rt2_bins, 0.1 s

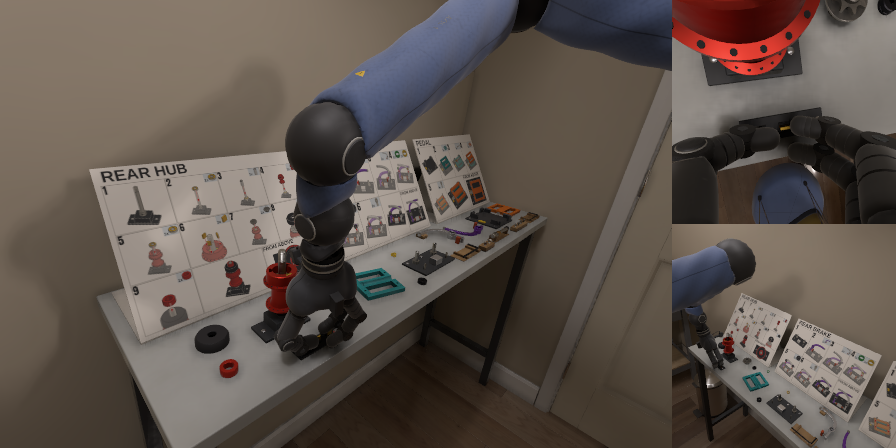R 733 -269 12, 8 -23 -97, -57 -81 14, 9, tips 0 -16 158, 15 15 161, -15 15 160. Base. Camera 548 162 421, 34 -86 -38, -92 -39 7

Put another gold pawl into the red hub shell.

0 128 128 128 128 128 128 241 128 129 128 128 125 128 128 126 128 128 128 128
